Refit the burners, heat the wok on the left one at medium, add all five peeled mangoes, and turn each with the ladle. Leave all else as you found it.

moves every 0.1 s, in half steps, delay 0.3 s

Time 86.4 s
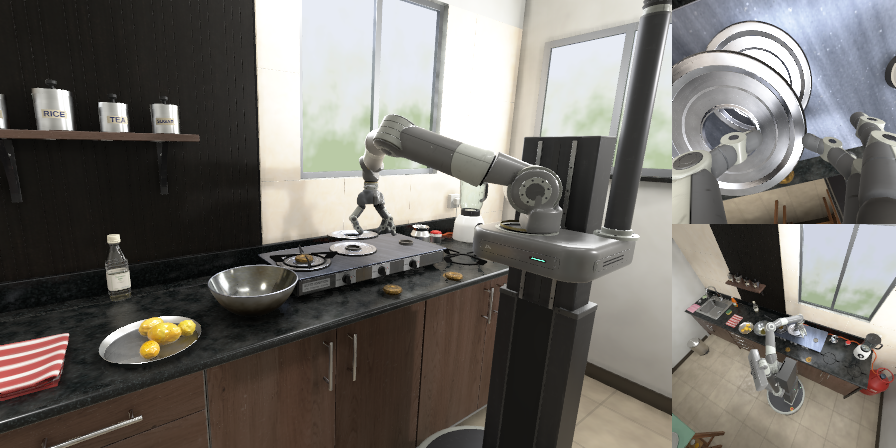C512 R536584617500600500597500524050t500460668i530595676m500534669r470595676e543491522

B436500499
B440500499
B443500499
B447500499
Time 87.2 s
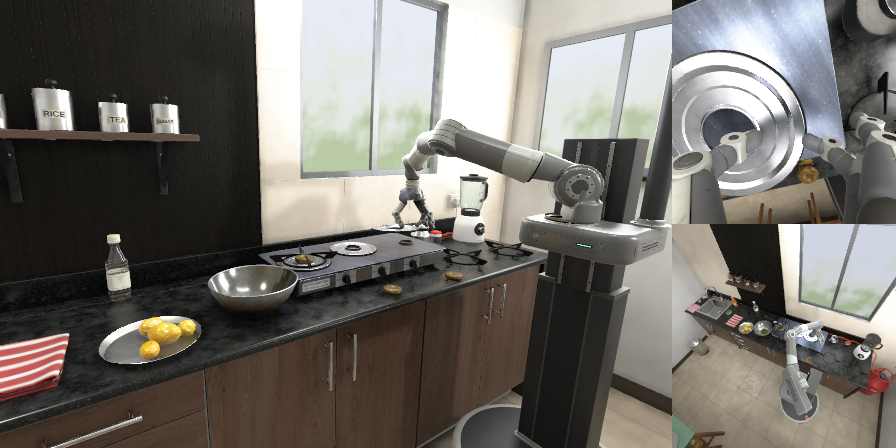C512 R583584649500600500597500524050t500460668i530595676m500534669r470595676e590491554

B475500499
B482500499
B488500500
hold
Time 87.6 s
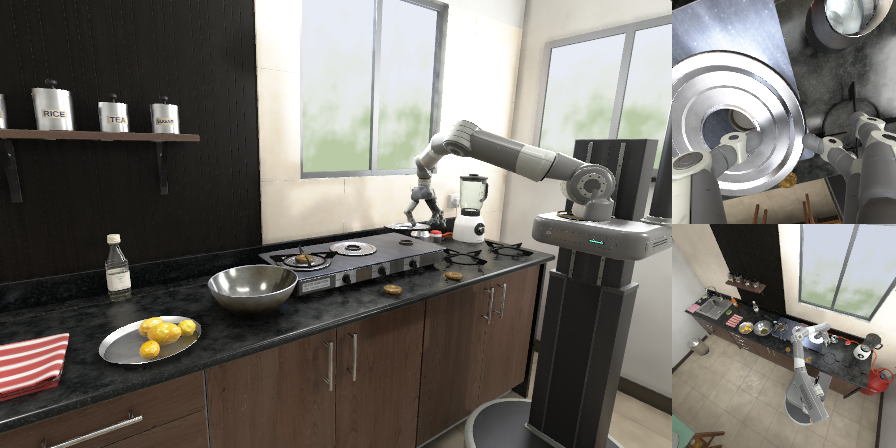C512 R598584659500600500597500524050t500460668i530595676m500534669r470595676e604491563

hold
hold
hold
hold
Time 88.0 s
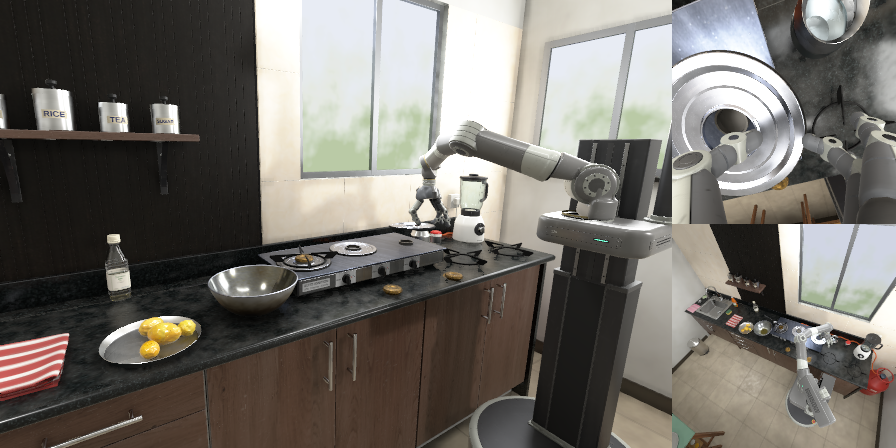C512 R603584662500600500597500524050t500460668i530595676m500534669r470595676e609491566

R490508492
R478518483
R474520483
R480516485500498502500
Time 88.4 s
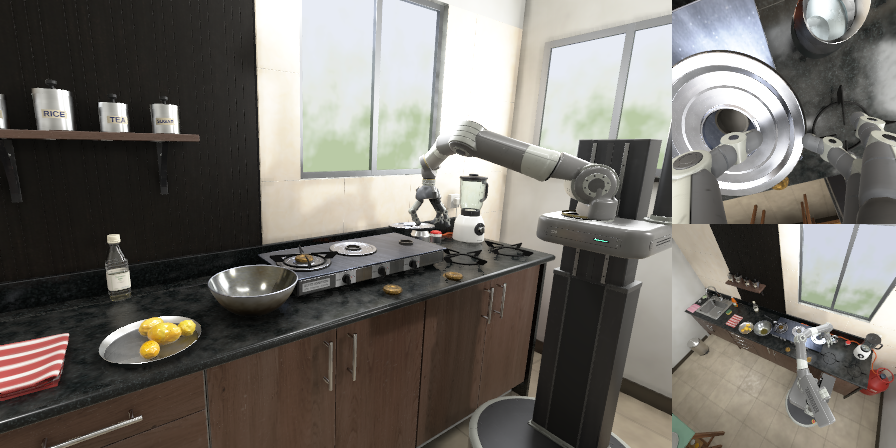C512 R602584662500600500597500524050t500460668i530595676m500534669r470595676e609491566

R490508492
hold
hold
hold
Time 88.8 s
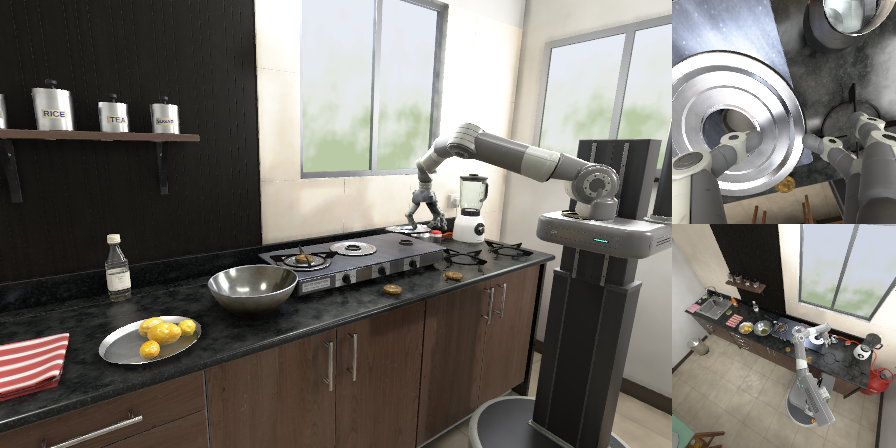C512 R597588658500600500597500524050t500460668i530595676m500534669r470595676e607493564

hold
R498516496506502500500
R494534494510502502500
R494536492508500502500
R498530496506500502500
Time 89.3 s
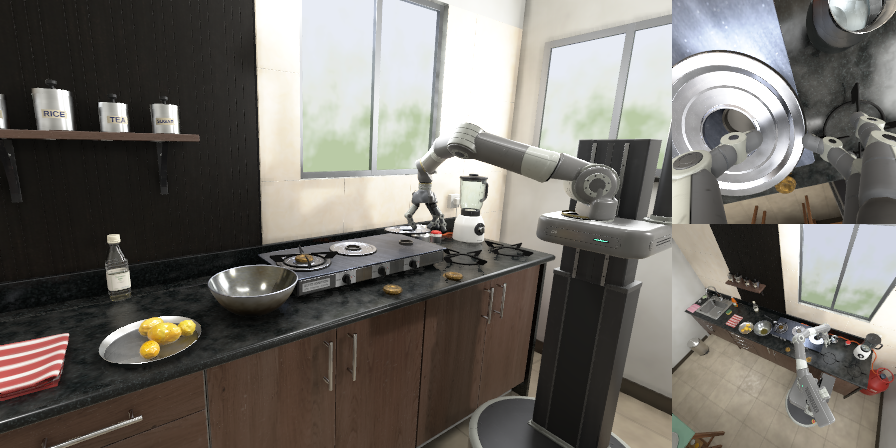C512 R597588658500600500597500525050t500460668i530595676m500534669r470595676e607493563

R500526498
R500522498
R500520498
R500520500
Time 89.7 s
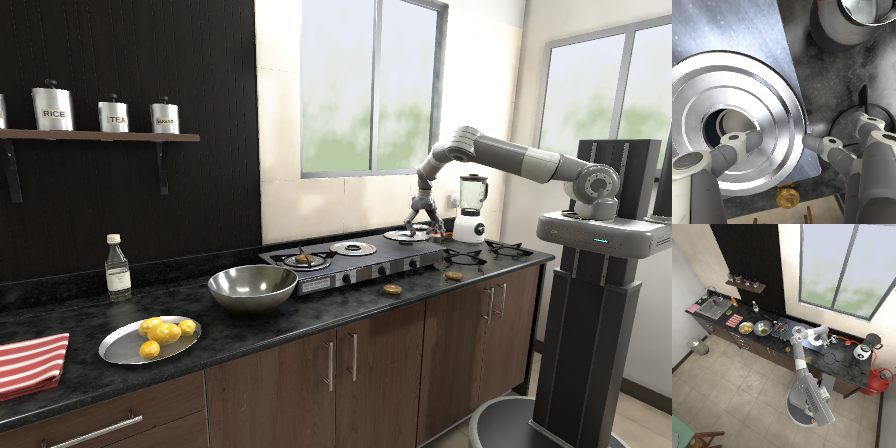C512 R596596657498600506597500524050t500460668i530595676m500534669r470595676e604496560

R500512500
hold
hold
Rt500512496m500483494
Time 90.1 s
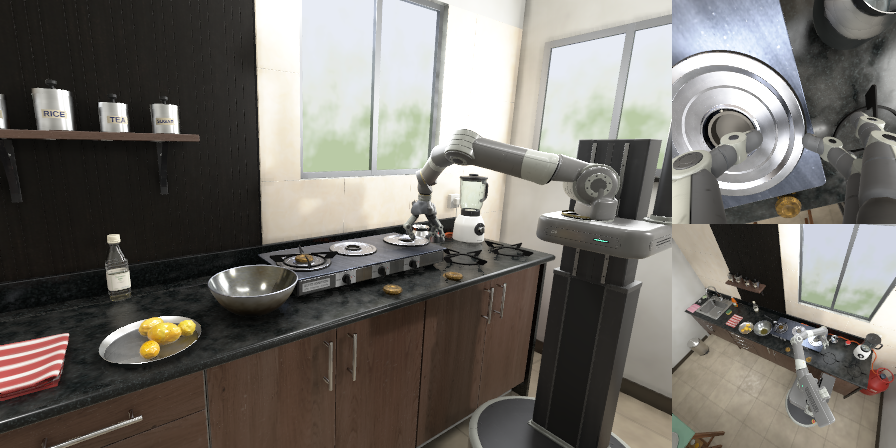C512 R596601657498600506597500524050t500460668i530595676m500534669r470595676e603498560

Rt500499500m500499500
Rt500499502m500501503
Rt500497505m500502505
hold
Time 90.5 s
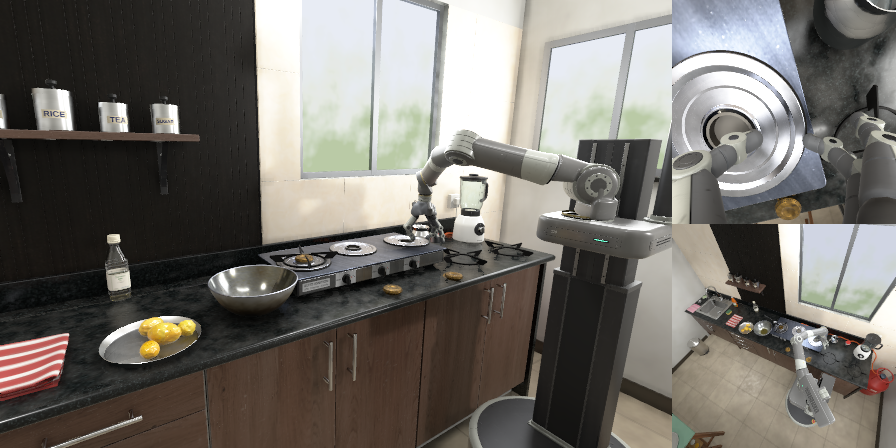C512 R596601657498600506597500524050t500461667i530595676m500534669r470595676e603498560

Rt500496504i500502499r500502499
R498504500500500498500t500496504
R498506498t500495503
Rt500494502
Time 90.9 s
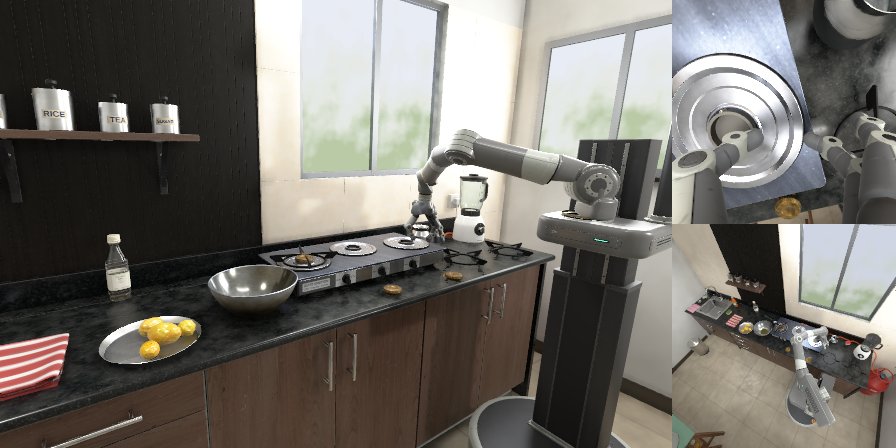C512 R596600657498600506597501524052t500461670i530595676m500537674r470595676e603498560

Rt500492502
Rt500486505i500511495m500506504r500511495
Rt500483505i500519489m500508504r500519489
R494508498t500481504i500519488m500508503
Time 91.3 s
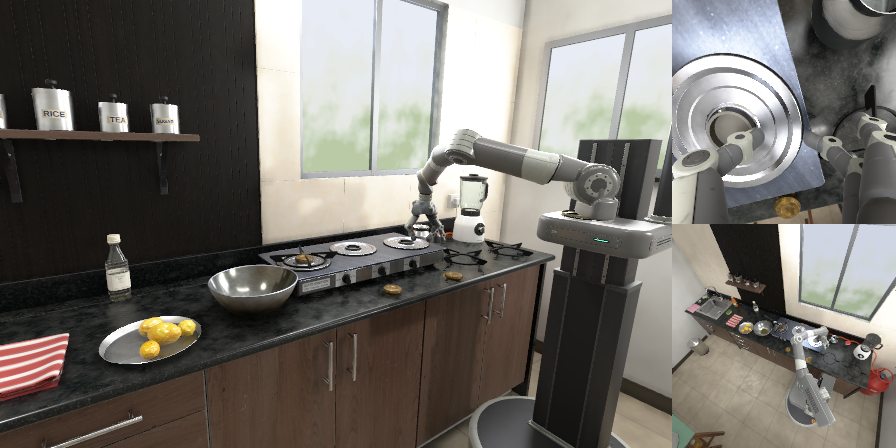C512 R597600657498600506597501524051t500462672i530596675m500537674r470596675e604498560

Rt500480503i500515489m500505501r500515490
R488502498t500479502i500511492m500504500r500510493
R486488496t500477501i500507494m500503500r500508494
R484474496t500477501i500504497r500504496
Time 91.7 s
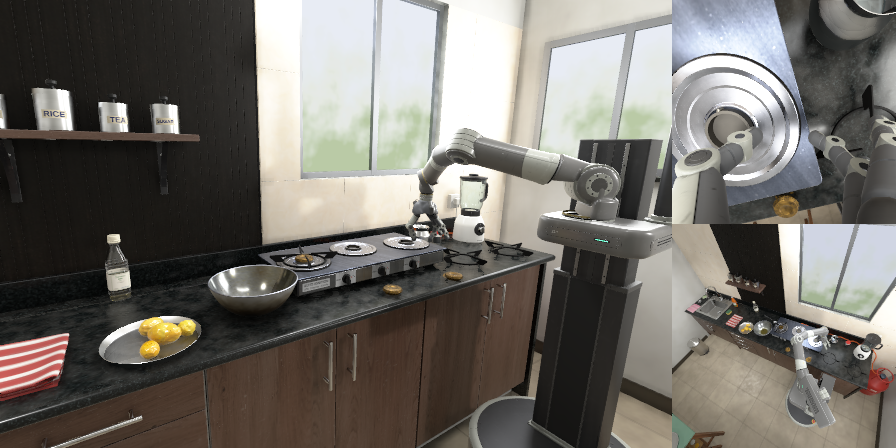C512 R598600657498600506597501524062t500459675i530615665m500545678r470613665e604498560

R486466494t500477500r500503497
R500458500t500502499i500501499
R504448502t500510499e504480490
R502448500t500512499r500503497
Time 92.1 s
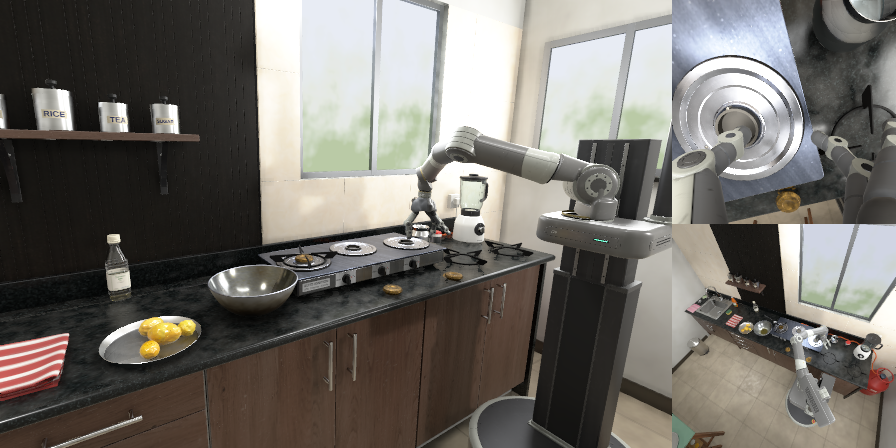C512 R595596656498600506597500524084t500440677i530624657m500548678r470622659e604496559

R500458500
R498470500
R500488500r500503497
hold
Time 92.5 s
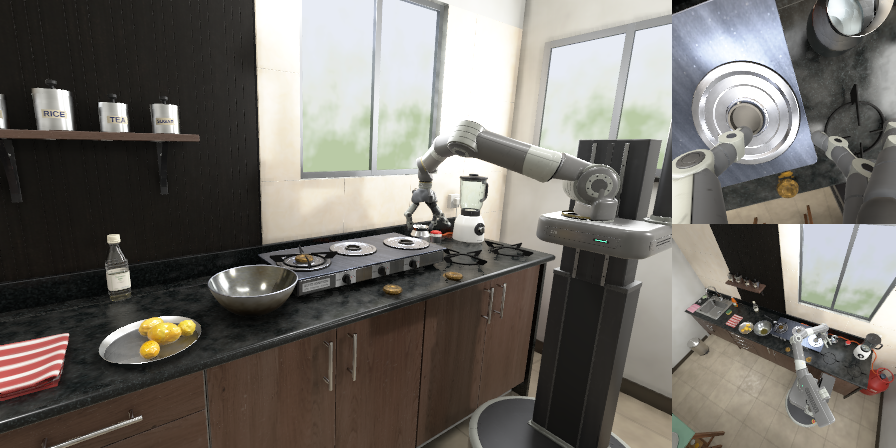C512 R596585656498600506597500524078t500447676i530624657m500548678r470620661e605491557

R500500500r500503497
Rr500506494
Rt500498501i500499501m500503500r500505495
Rt500488504i500491508m500513503r500497502
Rt500477504i500479515m500522503r500490507
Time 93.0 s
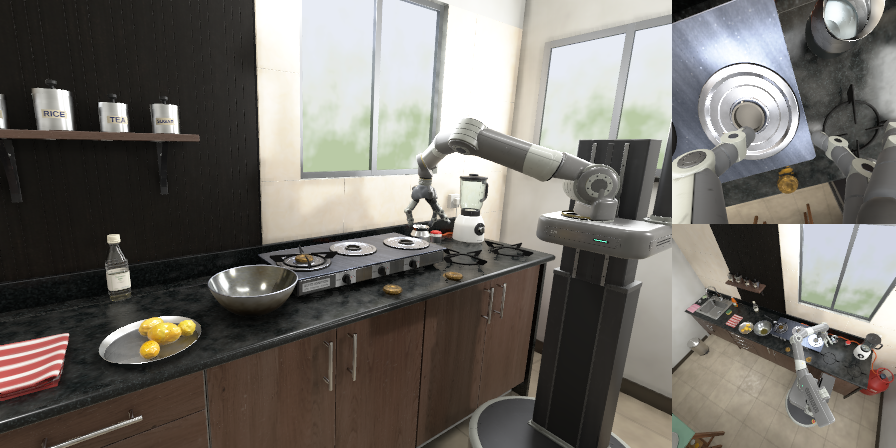C512 R596582657499600506597500524076t500449676i530624657m500548678r470618663e606489557

Rt500468501i500474517m500534500r500482511
Rt500472498i500479512m500530497r500480510
Rt500481497i500485507
Rt500489497i500491504
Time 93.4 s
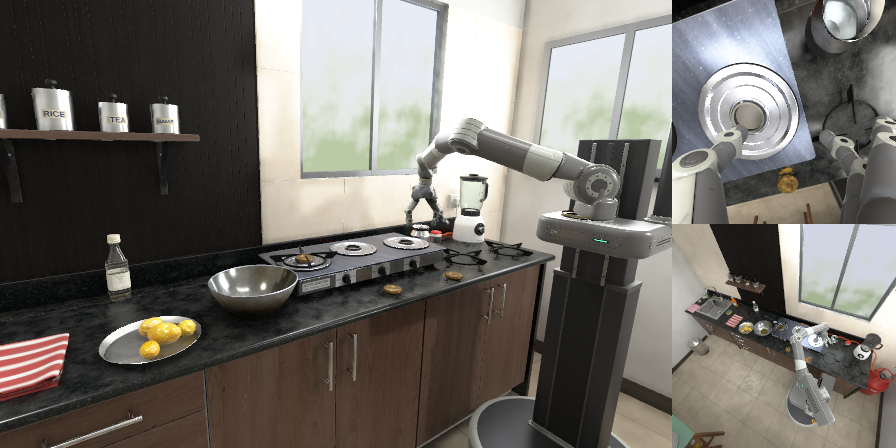C512 R596582657499600506597500524108t500433680i530611668m500565681r470607671e606489557

Rt500493498
Rt500497499
R504504488t500507499i500491500m500491500r500492499
R515512466498496502500t500512500i500488500m500488500r500488500
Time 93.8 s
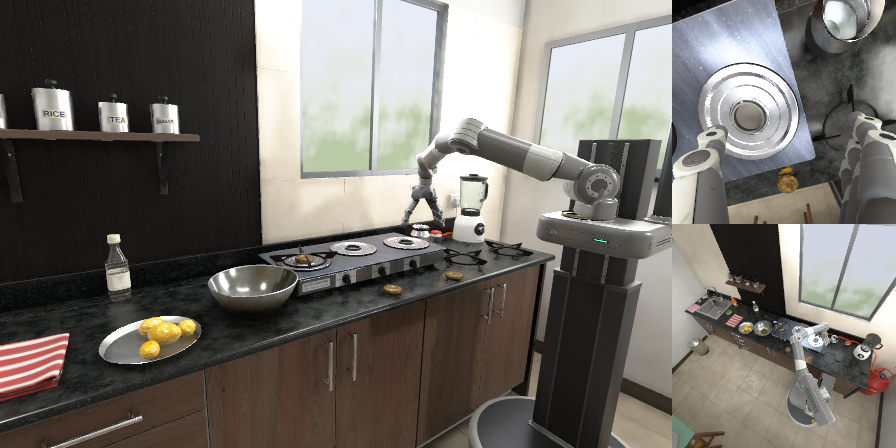C512 R596582657499600506597500524152t500410677i530592678m500590678r470590679e606489557

R526520441496490504500t500511499i500489499m500489499r500489499
R536526417496484506500t500509499i500490499m500489499r500489499
R543532401494482506500t500507500i500489500m500488500r500489500
R547536393492482506500t500507500i500488500m500487500r500488500e509458450
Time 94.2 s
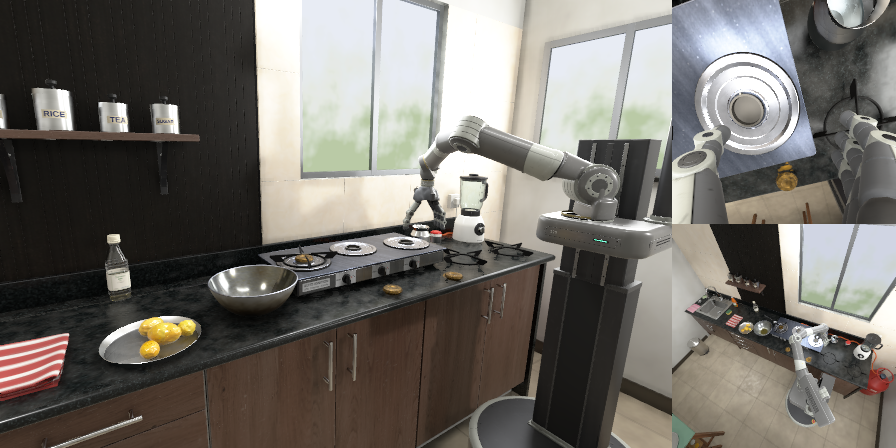C512 R598584652497600505596501526139t500417677i530580679m500579678r470580678e605488555

R549538391492482506500t500507499i500488500m500487500r500487500e511460454
R549538389492480506500t500507499i500488500m500488500r500488500e517460462
R547536393492480506500t500508499i500488500m500487500r500488500e519462470
R543534399492482506500t500509500i500488500m500487500r500488500e519468476
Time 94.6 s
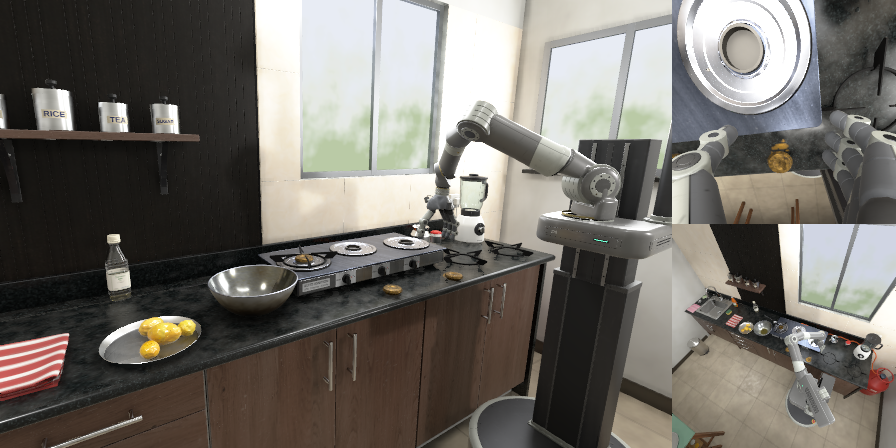C512 R607592629492600500592508539116t500425676i530567678m500565678r470567678e607478543

R536528417494486506500t500510500i500488500m500488500r500488500e514476484
R526520441494490504500t500511500i500488500m500489500r500488500
R517512466496494500500t500511500i500489500m500495500r500495500
R506506486t500511500i500495500m500495500r500495500
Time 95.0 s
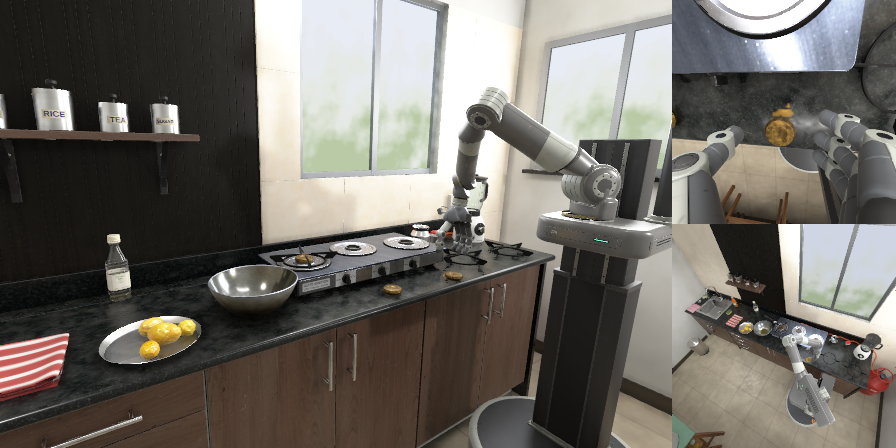C512 R616599608487599494585514550095t500433676i530554678m500551678r470553678e611469536

Rt500511500i500496500r500496500
Rt500512500
Rt500503500i500497500m500498500r500498500
Rt500511499i500493499m500493499r500492499
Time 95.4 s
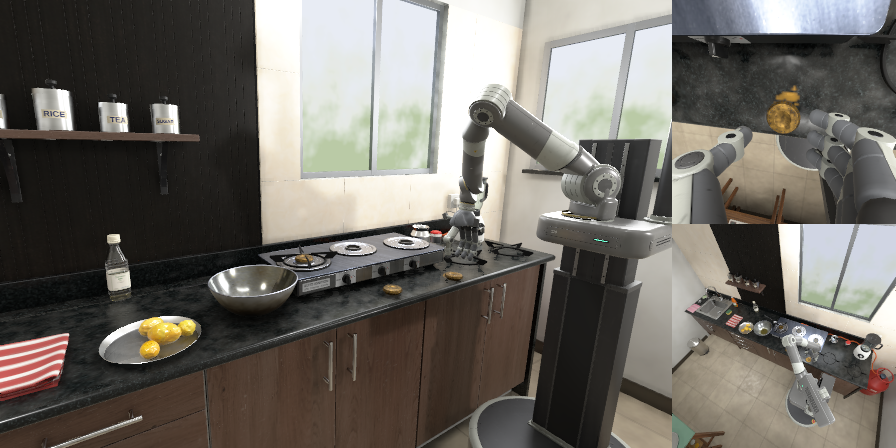C512 R620602599486599491582516554071t500447676i530542678m500541678r470543678e612467535

Rt500501500i500499500m500499500r500499500
Rt500511498i500496499m500496499r500495499
Rt500501501i500503501m500503501r500503501
R502510500
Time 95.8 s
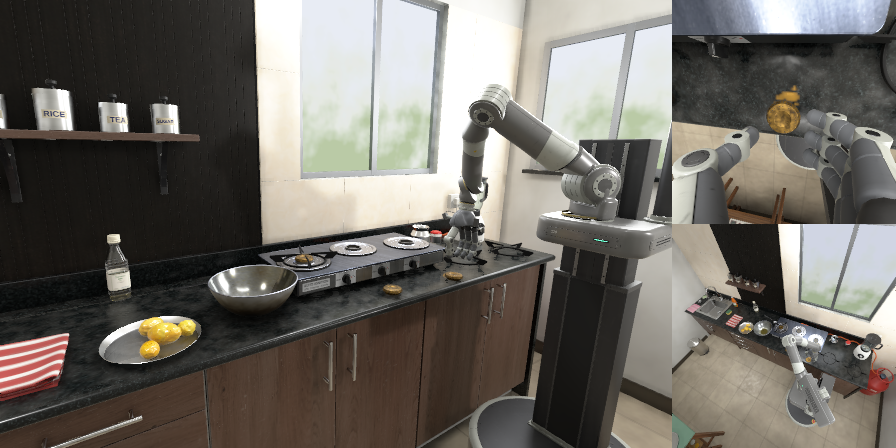C512 R620602599486599491582516554057t500456675i530537678m500537677r470537678e612467535

R504526498500500502500t500498501
R504540498i500502500m500502500
R504548498
R504548498500498500500
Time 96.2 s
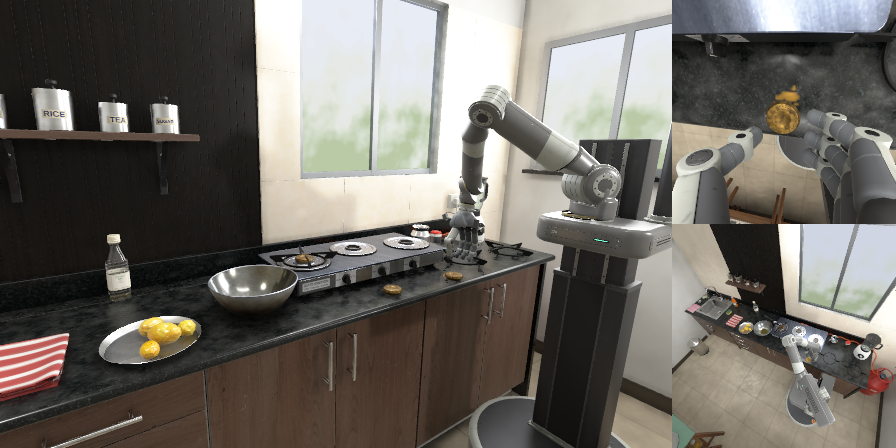C512 R620604599486599491582517554056t500459676i530539678m500539678r470539678e612468535

R502544500
R500536500
R500526500502500498500
R500522498504500494500
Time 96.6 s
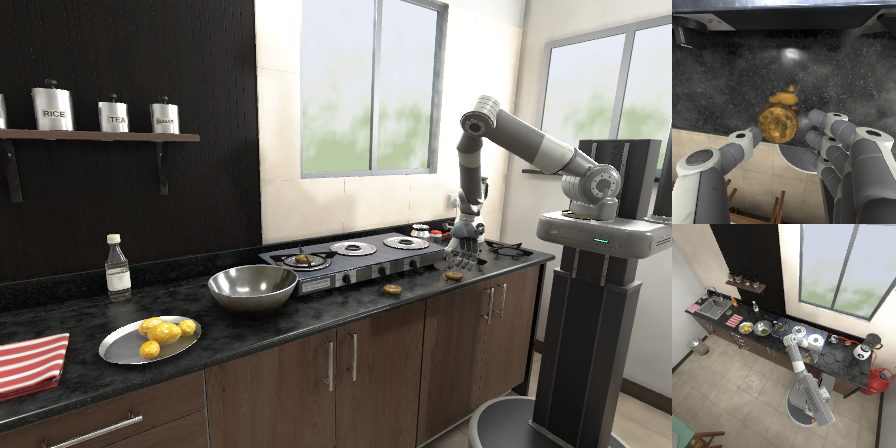C512 R621614599486598490582517555058t500458676i530540678m500540678r470539679e608475540

R500522498504500494500
R498520496504500496500t500501500i500499500m500499500
R494518494t500503500
R490516492
